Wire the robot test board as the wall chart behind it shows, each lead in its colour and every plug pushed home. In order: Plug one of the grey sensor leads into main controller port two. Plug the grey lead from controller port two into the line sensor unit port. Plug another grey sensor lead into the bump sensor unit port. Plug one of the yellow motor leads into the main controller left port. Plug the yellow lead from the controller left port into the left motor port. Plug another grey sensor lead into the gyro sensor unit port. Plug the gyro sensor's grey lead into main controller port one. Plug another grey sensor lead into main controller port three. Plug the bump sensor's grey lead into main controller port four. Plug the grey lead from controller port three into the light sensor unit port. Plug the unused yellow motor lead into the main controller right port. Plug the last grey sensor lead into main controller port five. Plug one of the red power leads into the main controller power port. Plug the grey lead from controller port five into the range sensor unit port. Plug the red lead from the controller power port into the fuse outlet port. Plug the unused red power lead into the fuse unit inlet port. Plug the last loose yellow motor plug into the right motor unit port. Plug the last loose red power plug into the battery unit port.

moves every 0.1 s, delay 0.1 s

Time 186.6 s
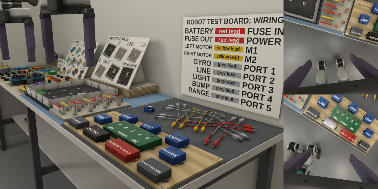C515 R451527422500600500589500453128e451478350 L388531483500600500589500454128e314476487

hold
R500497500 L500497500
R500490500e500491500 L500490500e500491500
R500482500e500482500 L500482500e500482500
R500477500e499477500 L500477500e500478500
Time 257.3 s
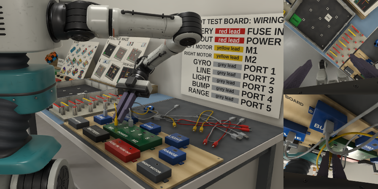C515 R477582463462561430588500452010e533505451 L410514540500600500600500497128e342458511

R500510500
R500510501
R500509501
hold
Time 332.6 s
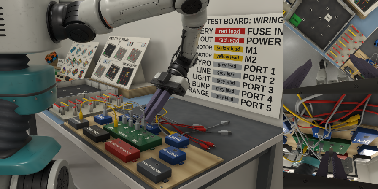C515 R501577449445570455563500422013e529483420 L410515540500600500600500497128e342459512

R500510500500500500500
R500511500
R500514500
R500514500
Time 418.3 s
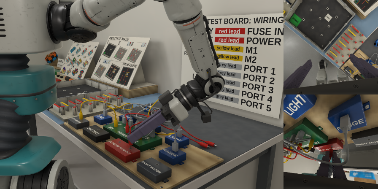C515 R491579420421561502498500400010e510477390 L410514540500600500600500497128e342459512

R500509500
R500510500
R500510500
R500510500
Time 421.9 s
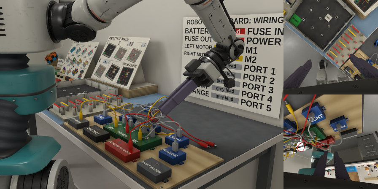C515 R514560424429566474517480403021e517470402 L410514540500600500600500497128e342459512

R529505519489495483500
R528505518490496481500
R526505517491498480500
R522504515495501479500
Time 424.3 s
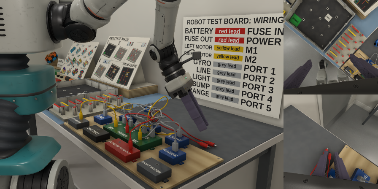C515 R547578436548586481464500407021e511465398 L410514540500600500600500497128e342459512

R501507500500499501500
R501513501501498501500
R500518501501497501500
R500521501
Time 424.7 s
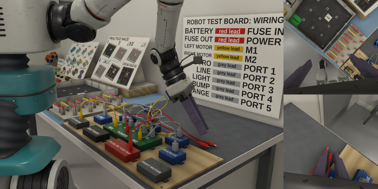C515 R547582437548586483466500406021e512467399 L410514540500600500600500497128e342459512

R500521501
R500517500
R500512500
R500506500
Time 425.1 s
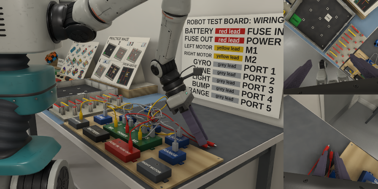C515 R547590437547586483467500406021e517472402 L410515540500600500600500497128e342459512

hold
hold
R500500500500500500479
hold
hold
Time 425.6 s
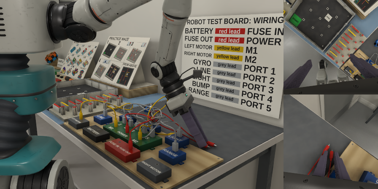C515 R547591437547587484467500406021e518473402 L410514540500600500600500497128e342459512

hold
hold
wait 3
R500495500500500502500
R500489500500499504500
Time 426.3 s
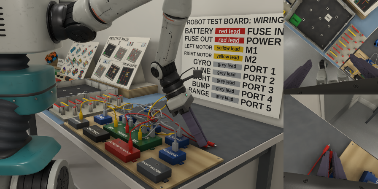C515 R547591437547587484467500406010e518473402 L410514540500600500600500497128e342459512

R500481501501497507500
R500474502501497511500
R499469503501496514500e476466498
R498467504501494517500e477471498
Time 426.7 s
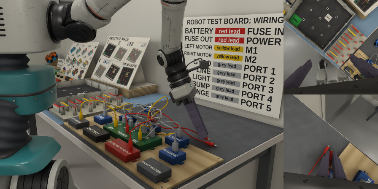C515 R547585437540590485469498405010e512464400 L410515540500600500600500497128e342459512

R498470505502493520500e483483496
R496474506503493523500e493499492
R492478506503493524500e502512491
R488481504503492525500
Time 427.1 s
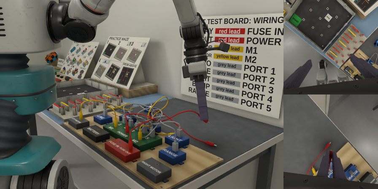C515 R547570439511599490481492402010e505456398 L410514540500600500600500497128e342459512

R484483501502492524500
R482484498502493523500
R479485494502493522500
R475485491502493521500
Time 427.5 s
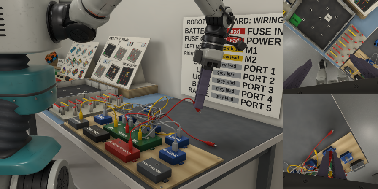C515 R541562440480598493493492401010e508463397 L410515540500600500600500497128e342459512

R472487488501494519500
R468491486501494517500
R464495484501495515500
R462499484501496513500
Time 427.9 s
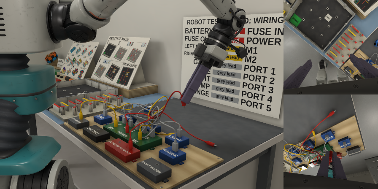C515 R528556435450586492507495400010e510466396 L410514540500600500600500497128e342459512

R460503486501497511500
R459508488500497510500
R458513491500497508500
R459517495501498506500
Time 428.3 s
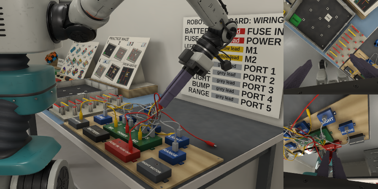C515 R510557429436576490512498401010e506466392 L410514540500600500600500497128e342459512

R460521500501499504500
R462524504500499503500e502509496
R466523506500499502500
R471521507
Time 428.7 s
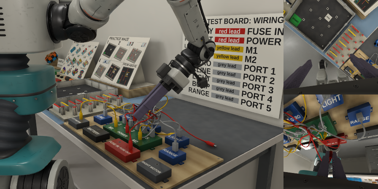C515 R492567428431572489515500401010e506468390 L410515540500600500600500497128e342459512

R480515505500500501500
R488509503
R495504501
R499501500
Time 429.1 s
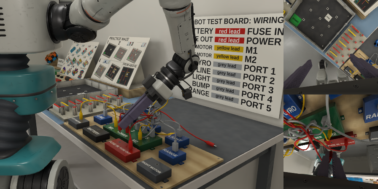C515 R483573430430570489515500401010e509471391 L410515540500600500600500497128e342459512

hold
hold
R500507500
R500514500501500499500
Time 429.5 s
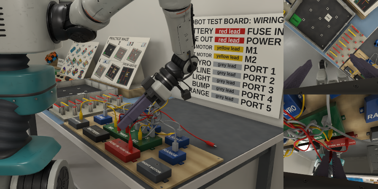C515 R483574430430570489515500401010e509471391 L410515540500600500600500497128e342459512

R500515500
R500512500
R500510500
R500510500
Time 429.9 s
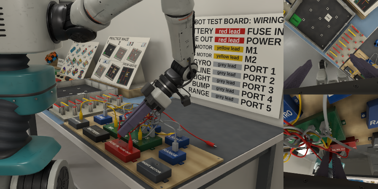C515 R483580430430571490515500401010e512474393 L410514540500600500600500497128e342459512

R500509500
R500509500
R500510500
R500511500
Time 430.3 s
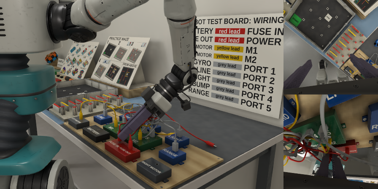C515 R483582430430570489515500401010e514476394 L410514540500600500600500497128e342459512

R500511500
R500510500
hold
R501510500
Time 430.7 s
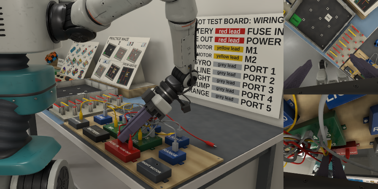C515 R483584430429569489515500401010e515477395 L410515540500600500600500497128e342459512

hold
hold
R501506500
R500503500
R500500500
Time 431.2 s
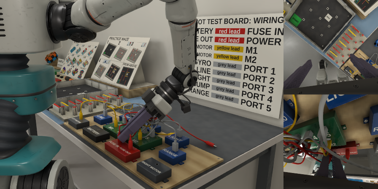C515 R483584430429570489515500401010e515477395 L410515540500600500600500497128e342459512

R500499500e496499495
R500498500
hold
hold
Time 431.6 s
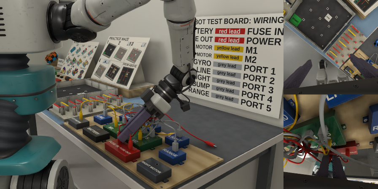C515 R482584430431571490515500401010e513477394 L410514540500600500600500497128e342459512

R500500500
R500501500500500501511
R500502500
R500502500500500500500
hold
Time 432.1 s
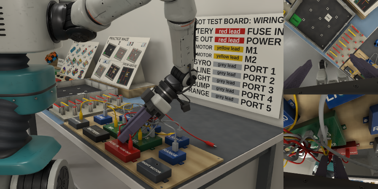C515 R483584430430571490515500401016e514477394 L410514540500600500600500497128e342459512

R501500500
R504497501
R508492501
R515483502
